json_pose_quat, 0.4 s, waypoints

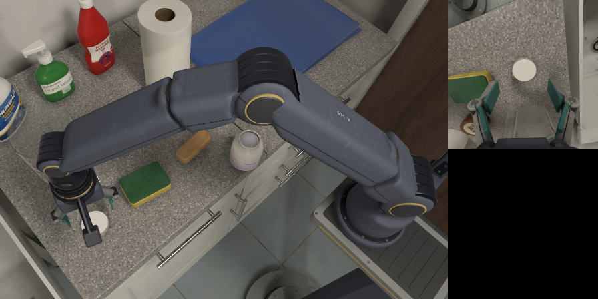R 479 377 73, 1 1 -100, 27 96 1, 79. Camera 168 418 776, 30 -41 -86, -69 -72 10
{"arm": {"position": [0.479, 0.377, 0.073], "rotation": [0.004, 0.136, 0.991, 0.007], "gripper": 0.079}}

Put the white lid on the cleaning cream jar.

{"arm": {"position": [0.479, 0.377, 0.065], "rotation": [0.000, 0.126, 0.992, 0.002]}}
